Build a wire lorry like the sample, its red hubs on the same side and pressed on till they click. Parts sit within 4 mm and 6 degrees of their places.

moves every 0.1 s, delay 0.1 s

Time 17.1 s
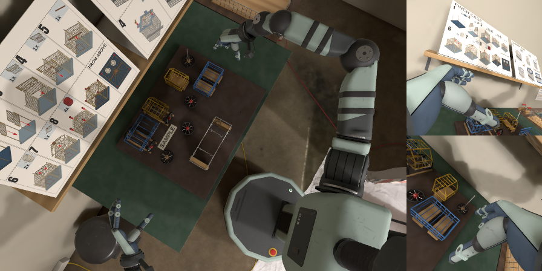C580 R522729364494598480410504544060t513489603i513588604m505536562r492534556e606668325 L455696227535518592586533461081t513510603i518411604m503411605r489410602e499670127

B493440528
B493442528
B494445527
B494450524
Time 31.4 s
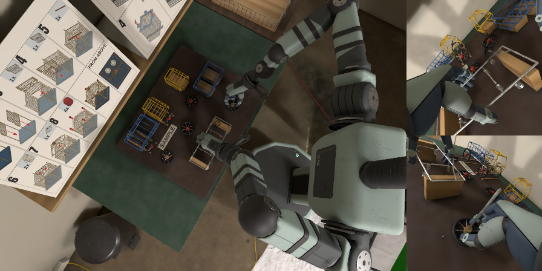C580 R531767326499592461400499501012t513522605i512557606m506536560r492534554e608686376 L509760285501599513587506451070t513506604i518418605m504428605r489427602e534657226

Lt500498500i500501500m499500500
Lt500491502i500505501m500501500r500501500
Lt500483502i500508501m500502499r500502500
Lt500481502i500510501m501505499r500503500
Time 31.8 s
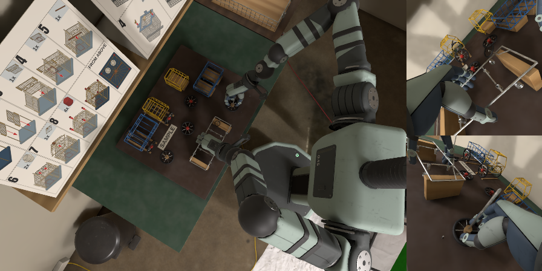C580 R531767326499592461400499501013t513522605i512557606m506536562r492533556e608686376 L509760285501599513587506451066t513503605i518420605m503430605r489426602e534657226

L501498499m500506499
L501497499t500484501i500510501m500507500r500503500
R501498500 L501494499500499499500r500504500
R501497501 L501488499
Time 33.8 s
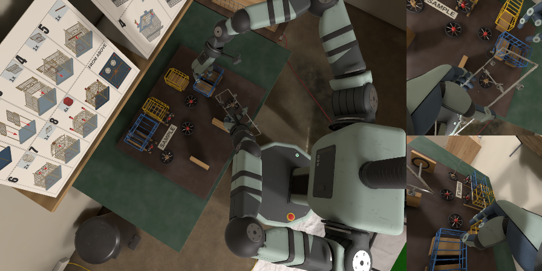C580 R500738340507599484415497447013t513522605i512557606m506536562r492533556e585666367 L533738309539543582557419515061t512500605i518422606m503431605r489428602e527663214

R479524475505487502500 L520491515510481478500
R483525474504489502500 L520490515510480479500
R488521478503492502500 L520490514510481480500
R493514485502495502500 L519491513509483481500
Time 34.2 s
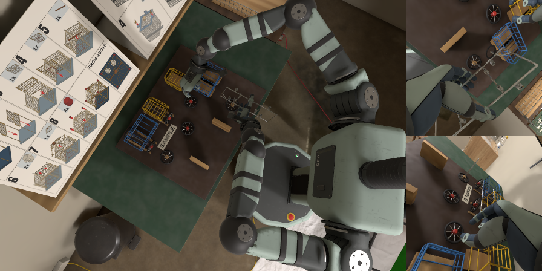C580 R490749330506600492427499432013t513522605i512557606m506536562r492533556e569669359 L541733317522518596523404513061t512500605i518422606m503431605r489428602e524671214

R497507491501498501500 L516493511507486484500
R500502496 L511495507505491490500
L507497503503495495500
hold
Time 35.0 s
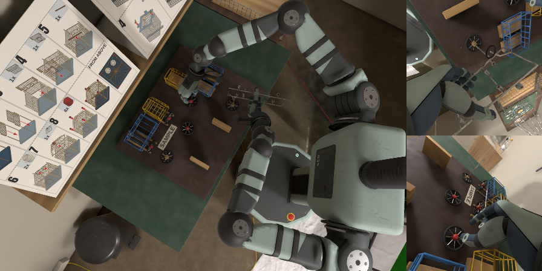C580 R489752327505600494429500430013t513522605i512557606m506536562r492533556e565671356 L546730322506506600500400506061t512500605i518422606m503431605r489428602e523678216

Rt500492501i500509501m499501510r500499504
Rt500481501i501519501m498508527r499501520
Rt500473499i503526499m498532539r498523542
Rt500475497i503522497m498550532r498546542
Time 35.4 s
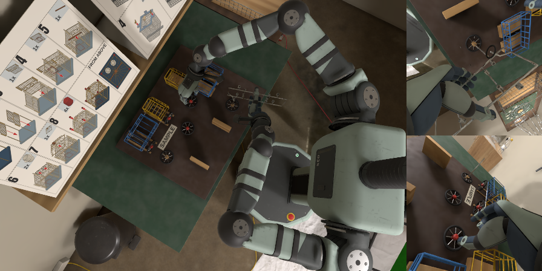C580 R489752327505600494429500430032t512510606i513571607m505539580r491532568e565671356 L546730322506506600500400506061t512500605i518422606m503431605r489428602e523678216

Rt500484497i505514497m500539517r499554525
Rm501524503r500534506
Rm501511500r500515499
Rr500507499 Lt500485501i499508501m501505499
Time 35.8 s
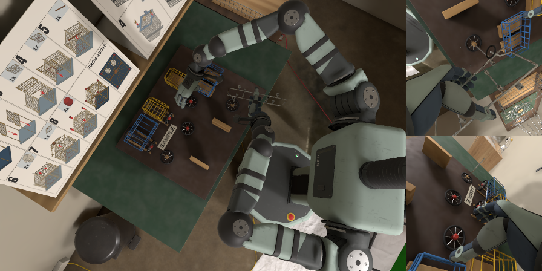C580 R489752327505600494429500430081t512490603i518589604m504584606r490584603e565671356 L546730322506506600500400506061t512500605i518422606m503431605r489428602e523678216

hold
hold
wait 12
R501502498t500507502i500494502m500498500r500499500 L501501499
R501506498t500509502i500491502m500495500r500495500 L500502498501499500500
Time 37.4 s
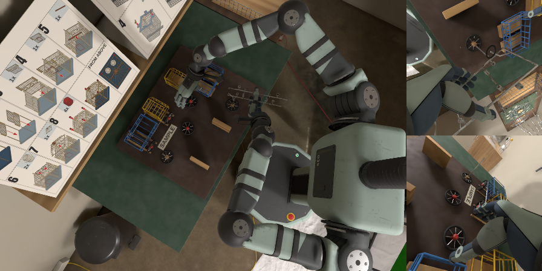C580 R489752327505600494429500430081t512490603i518589604m504590606r490590602e565671356 L546730322506506600500400506062t513500605i517422606m504431605r489428602e523678216

R502512498501500501500i500492501 L500503498501497501500
R502516497m500496500r500496500 L500504498501497502500e499510500
R502520498t500502500m500496500r500496500 L501505498502498501500e499510501
R501521499m500496500r500496500 L500505498502498501500e500506502
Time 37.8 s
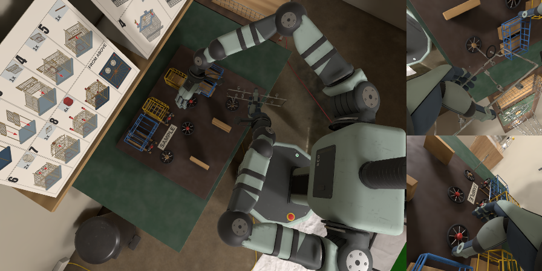C580 R489757327505600495429500430072t513498605i518580606m504585606r490585602e564673356 L546731322503505600501400505062t513500605i517422606m504431605r489428602e523681216

R501518498t500499500m500501500r500496500 L500504499e500505502
R502513498t500504500i500497500m500500499 L501503499e500504503
R501507499t500500499i500499500m500499500r499500500 L501504499e500504502
R501504499t500501500i500499500m500499500r499500500 L501506498e499508501
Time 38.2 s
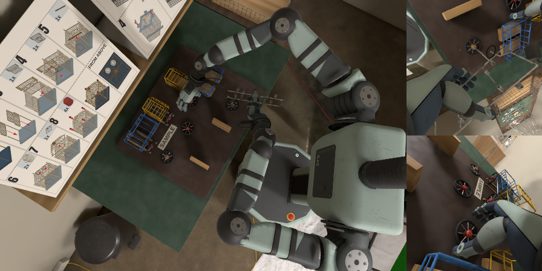C580 R489766327505600495429500430070t513499605i518579605m504583605r490580602e562678356 L545734321501503600502400503062t513500605i517422606m504431605r489428602e523682216

Rt500498500i500501500m500497500 L501509498
L500513499
Rr501500500 L501517499
L502520499t499486501
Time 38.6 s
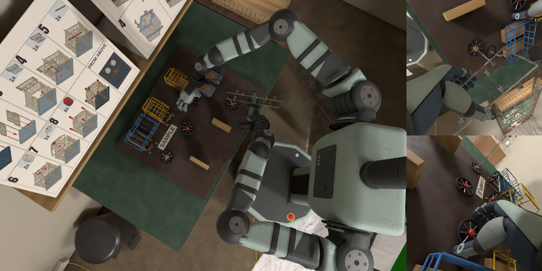C580 R489767326505600495429499430068t512499605i518579605m504580605r489580602e561679355 L545739321501503600502400503062t513500605i517422606m504431605r489428602e523688216

L502521499
L501520498
L501516498
L501513499
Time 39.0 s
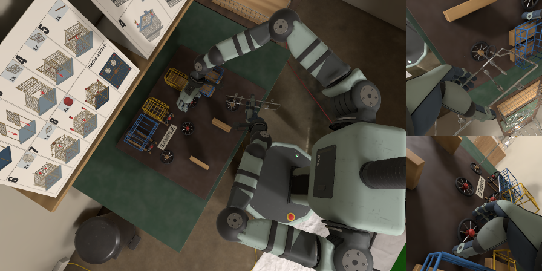C580 R489767327505600495429499430068t512499605i518579605m504579605r490580602e561679355 L545747321501503600502400503062t513501605i517422606m504431605r489428602e523693217

L501510499
L501507498
L501506499
L501507499
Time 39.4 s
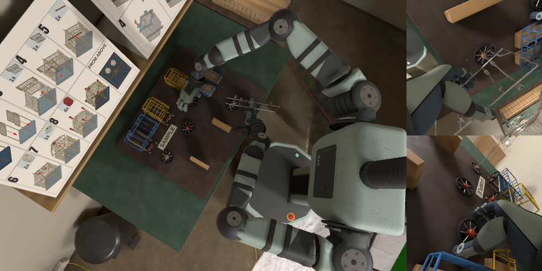C580 R489767327505600495429499430068t512499605i518579605m504579605r490580602e561679355 L545752321501503600502400503062t513501605i517422606m504431605r489428602e523696217

L501508499
L501507499
L501505499
L501503498
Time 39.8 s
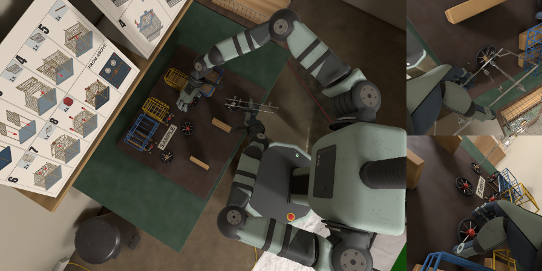C580 R489767327505600495429499430068t512499605i518579605m504579605r490580602e561679355 L545756321501503600502400503062t513501605i517422606m504431605r489428602e524698217

hold
L501500499
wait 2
Rt500501500i500498500m500498500r500499500
Rt500504500i500495500m500495500r500496500
hold
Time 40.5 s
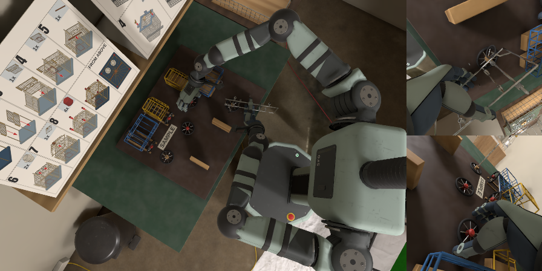C580 R489767327505600495429499430068t512499605i518579605m504579605r490580602e561679355 L545757321501503600502400503062t513501605i517422606m504431605r489428602e524699217

Rt500504500i500495500m499495500r500496500
Rt500504500i500495500m499495500r500496500
Rt500504500i500495500m500495500r500496500
Rt500504500i500495500m500495500r500496500
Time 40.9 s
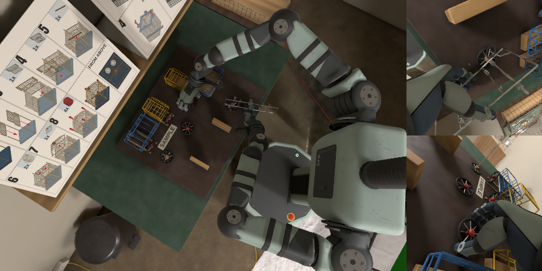C580 R489767327505600495429499430057t513504605i518572605m503573605r490575602e561679355 L545757321501503600502400503062t513501605i517422606m504431605r489428602e524699217

Rt500499500i500495500m501500500r500496500
Ri500495500r500495500
Ri499500500r499495500
Rt500506500i500499500m500498500r499494500
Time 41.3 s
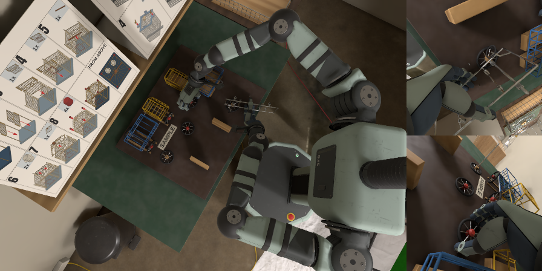C580 R489767327505600495429499430053t513503605i518567605m504571605r490570602e561679355 L545757321501503600502400503062t513501605i517422606m504431605r489428602e524699217

Rt500512500i500497500m499497500 Li501508501m499504500r501503501
Rt500510500i500496500r500497500
R501497499i500495500m500497500
R501495499i500495499
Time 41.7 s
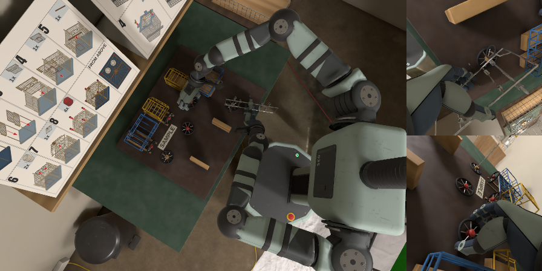C580 R489767327505600495429499430051t513506605i518567606m503571605r489567603e561679355 L545757321501503600502400503062t513501605i518422606m503431605r490427603e524699217

R502491498m500496499
R503485497500500501500t499509499 Lm501505500r500502500
R504478494501499504500
R507475489502499507500
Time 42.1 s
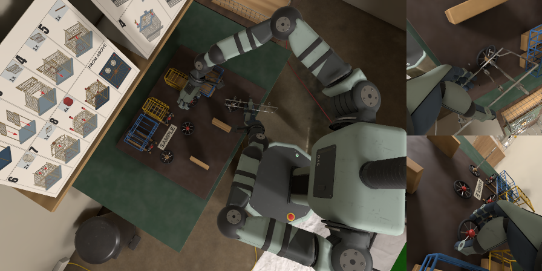C580 R489762326503600495429499430050t513505605i518566605m503569605r489566603e564674357 L545757321501503600502400503062t513501605i518422606m503431606r490427603e524699217

R512473483503499510500e519487511
R516472479504498513500
R520470478504497515500
R524469479503496514500
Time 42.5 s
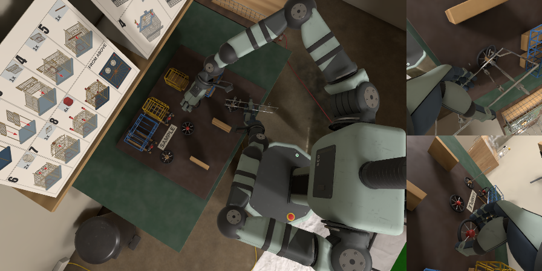C580 R493752320489599499431492428050t513505604i518566605m503569605r489566603e571669361 L545757321501503600502400503062t513501605i518422606m503431606r490427603e524699217

R529470481503495512500
R532471484503495509500
R536475489502494504500
R538480495501493499500
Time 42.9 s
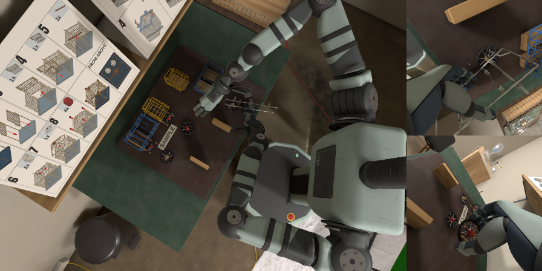C580 R505738312470595502438483423050t513505604i518566605m503569605r489566603e585665367 L545757321501503600502400503062t513501605i518422606m503431606r490427603e524699217

R537486502501493493500e528504509
R535493509500494489500
R530499514499495486500
R525504518499495484500
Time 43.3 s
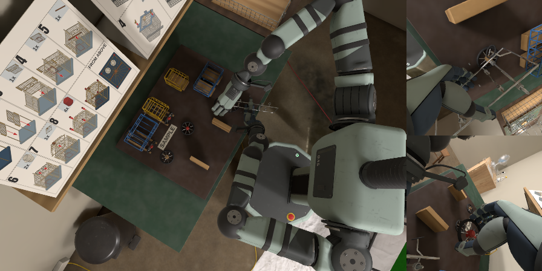C580 R521732313477597500445488417050t513505604i518566605m503569605r489566603e599666371 L545757321501503600502400503062t513501605i518422606m503431606r490427603e524700217

R520507519498496484500t500510500i499497500m501498500
R515508517498497485500
R511506512498498489500
R507503507499499494500
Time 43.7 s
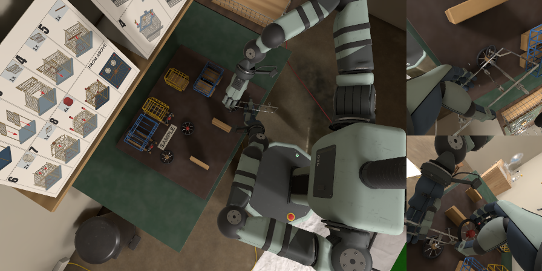C580 R531735321500600497449497414050t513505604i517566605m504570605r489566603e601667372 L545757321501503600502400503062t513501605i518422606m503431606r490427603e524700217

R504501503500500497500
hold
hold
hold
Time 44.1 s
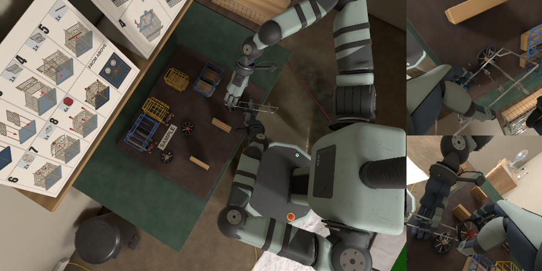C580 R532736323506600496450499414050t513505604i517567605m504570605r489566603e601667372 L545757321501503600502400503062t513501605i518422606m503431606r490427603e524700217

hold
R501500499 Lt500486500i499508500
R502501499501500501500
R502503499501500502500
R502503498
R502503498501500501500
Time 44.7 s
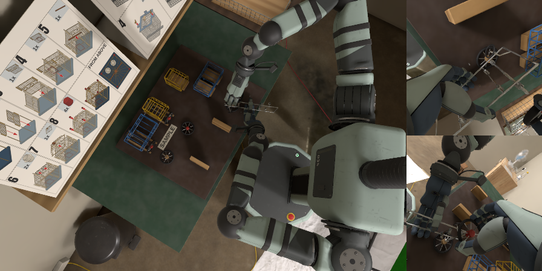C580 R533737323505600497450500414050t513505604i517567605m504570605r489566603e601667372 L545757321501503600502400503060t513499604i518423605m503431606r490427603e524700217

R501503499
R501503499501500501500
hold
R501501498
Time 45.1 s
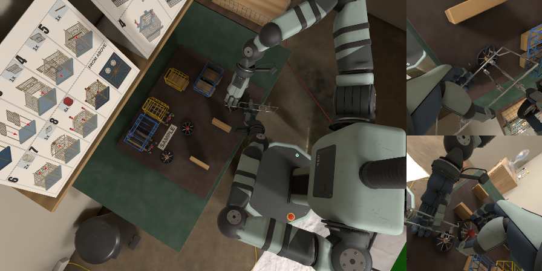C580 R533739323504600498450500414050t513505604i517567605m504570605r489566603e601668372 L545757321501503600502400503060t513499604i518423605m503431606r490427603e524700217

hold
R501500499
R501501499
hold
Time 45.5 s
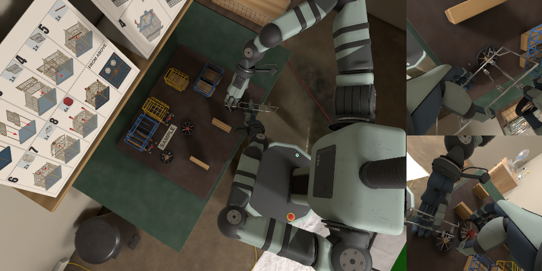C580 R533740323503600498450500414050t513505604i517567605m504570605r489566603e601668372 L545757321501503600502400503060t513499604i518423605m503431606r490427603e524700217

R502501499
R502502499
R501499499
hold
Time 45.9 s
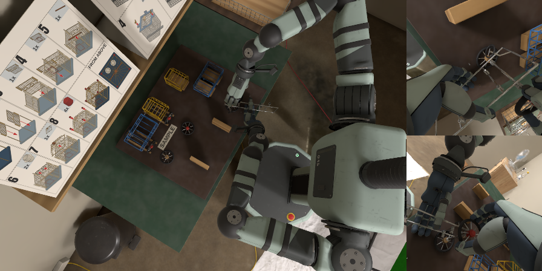C580 R533740323503600498450500414050t513505604i517566605m504570605r489566603e601668372 L545757321501503600502400503060t513499604i518423605m503431606r490427603e524700217

hold
hold
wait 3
R501498498
R501496498
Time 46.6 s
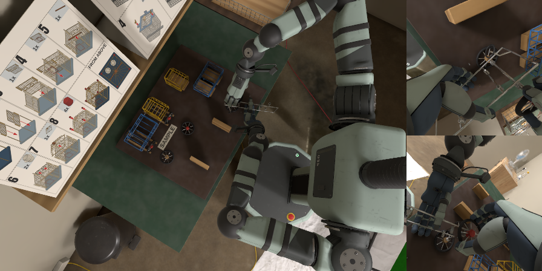C580 R533740323504600498450500414050t513505604i517566605m504570605r489566603e601668372 L545757321501503600502400503060t513499604i518423605m503431606r490427603e524700217

R501495499
R501496499
R501497499t499509500i500496500r501497499
hold
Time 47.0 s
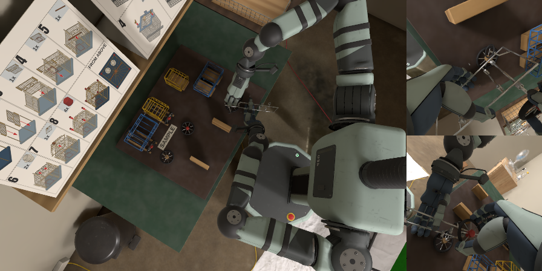C580 R533738323504600498450500414050t513505604i517566605m504570605r489566603e601667372 L545757321501503600502400503060t513499604i518423605m503431606r490427603e524700217

hold
hold
hold
R502500498499500500500
R502500498499500499500
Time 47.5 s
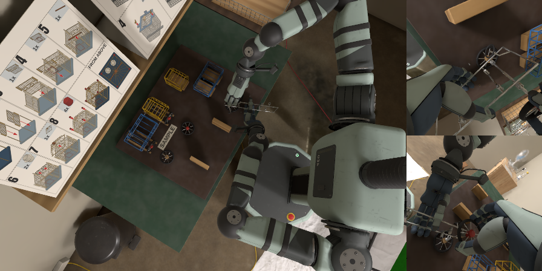C580 R533738323503600498450500414050t513505604i517566606m504570605r489566602e602667372 L545757321501503600502400503060t513499604i518423605m503431606r490427603e524700217

R501501498499500499500
R501501497499500499500
R501501498
R501501499
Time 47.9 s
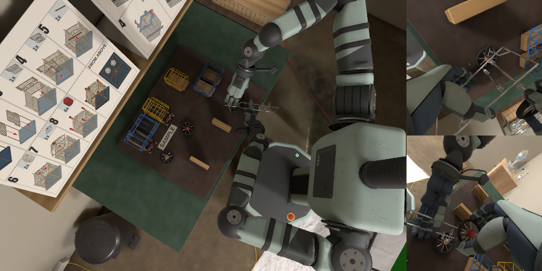C580 R533739323505600496450499414050t513505604i517566606m504570605r489566602e601667372 L545757321501503600502400503060t513499604i518423605m503431606r490427603e524700217

R501501499
R501501499
R501501499
hold
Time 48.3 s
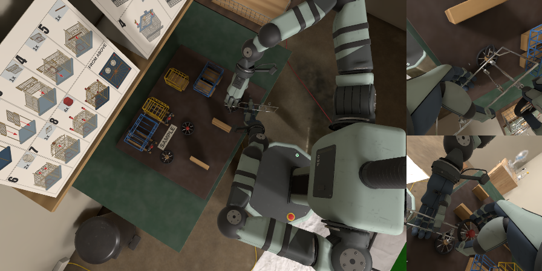C580 R533740323505600496450499414050t513505604i517566606m504570605r489566602e601668372 L545757321501503600502400503060t513499604i518423605m503431606r490427603e524700217

R501501498
hold
R501501499
R501502499
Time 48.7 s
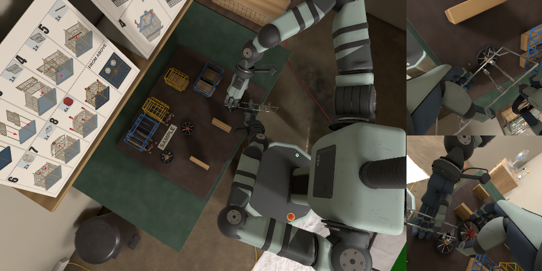C580 R533740323505600496450499414050t513505604i517566606m504570605r489566602e600668372 L545757321501503600502400503060t513499604i518423605m503431606r490427603e524700217

R501502499
R501501499
hold
R501500499
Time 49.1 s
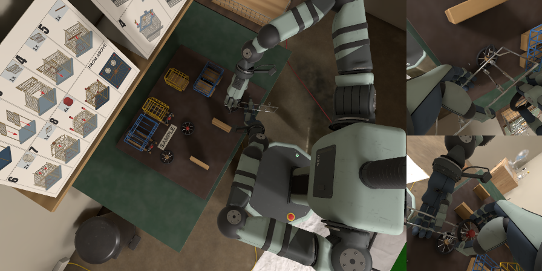C580 R533741323505600496450499414050t512505604i517566606m504570605r489566602e600668372 L545757321501503600502400503060t513499604i518423605m503431606r490427603e524700217

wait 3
Rt500505500i500498500m500499500r500499500
Rt500499500i500499500m500499500r500499500
Ri500501500m500501500r500501500
hold
Rt500499500i500502500m500502500r500502500
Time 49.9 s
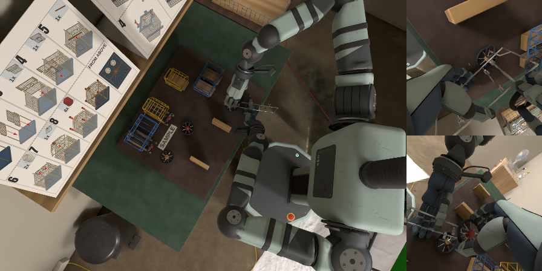C580 R533741323505600496450499414053t513503604i517567606m504570605r489567602e600668372 L545757321501503600502400503060t513499604i518423605m503431606r490427603e524700217

Ri500502500m500502500r500502500
Rt500496500i500505500m500505500r500505500
Rt500493500i500511500m500508500r500512500
Rt500495500i500510500
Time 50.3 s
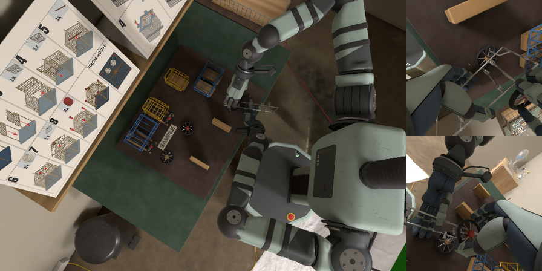C580 R533741323505600496450499414059t513501604i517571606m504574605r489571602e600668372 L545757321501503600502400503060t513499604i518423605m503431606r490427603e524700217

Rt500499500 Lt500487501i500507501m500506499r499503500
Rm499501500
hold
R502498499t500501500
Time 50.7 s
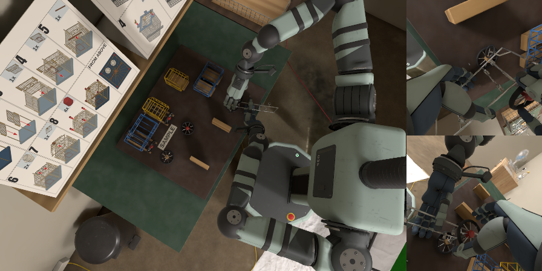C580 R533741323505600496450499414068t513498604i517579606m504579605r489580602e600668372 L545757321501503600502400503060t513500604i518423606m503431605r489427603e524700217

R502496499
R500493498
R499490496
R496489493501500502500
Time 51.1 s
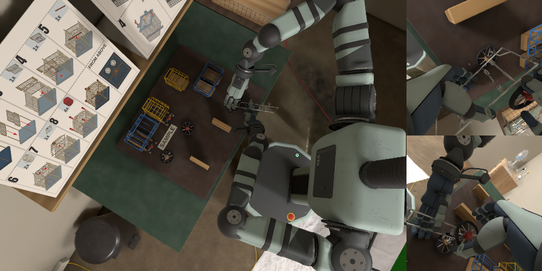C580 R533739323505600496450499414068t513499604i517579606m503579605r489580602e600668372 L545757322501503600502400503060t513500604i518423606m503431605r489428603e524700217

R493491489502500503500
R490495487502500503500
R489499486502500503500
R491501488502500503500 Lt499487501m501504499
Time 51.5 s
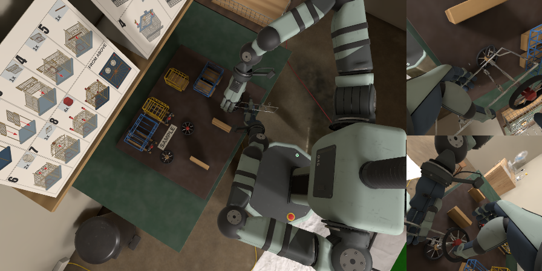C580 R529737318501600498450499414068t513499604i517579606m503579605r489580602e598664370 L545757321501503600502400503060t513500604i518423606m503431605r489428603e524700217

R496502492501500502500
hold
R501500499
hold
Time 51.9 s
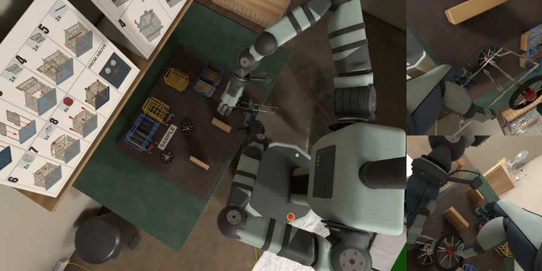C580 R526737316499600500450499414068t513499604i517579606m503579605r489580602e594663369 L545757321501503600502400503060t513500604i518423606m504432605r489428603e524700217

R501500499
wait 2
R501500498
R501501498
R501503499
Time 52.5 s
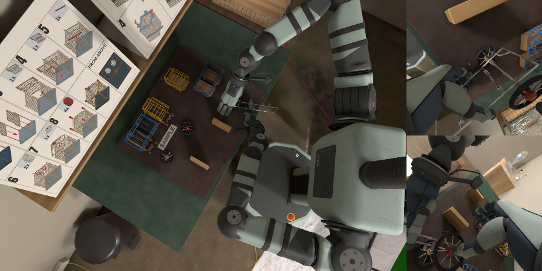C580 R526738316499600500450499414068t513499604i517579606m503579605r489580602e594663369 L545757321501503600502400503060t513500604i518423606m504432605r489428603e524700217

R501504499
R501504498
R501505498
R501506499
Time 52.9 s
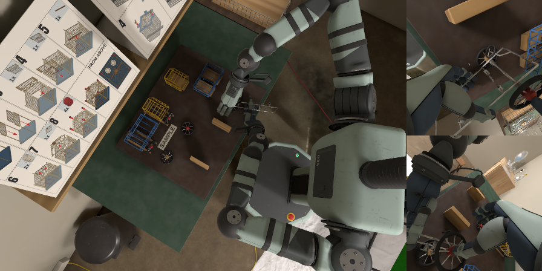C580 R526739316499600500450499414069t512498604i517579606m503579605r489580602e593663369 L545757321501503600502400503060t513500604i518423606m504432605r489428603e524699217

R502508500
R502509500500500500500t501503501
R502511500t501504501
R502513500t501505501
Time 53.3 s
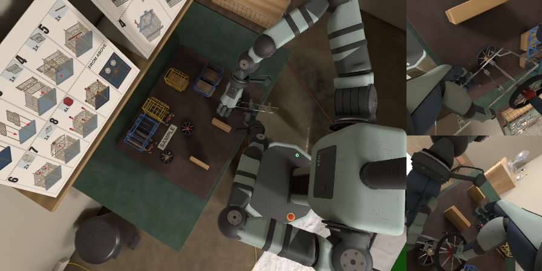C580 R526740315498600501450500414072t512495604i517579606m503579605r489580602e592663369 L545757321501503600502400503060t513500605i518423606m504431605r489428603e524700217

R503514501t501507502
R502500501499500500500t501508502 L500500500
Rt501510502 Lt498487501m500504500r501503500
hold
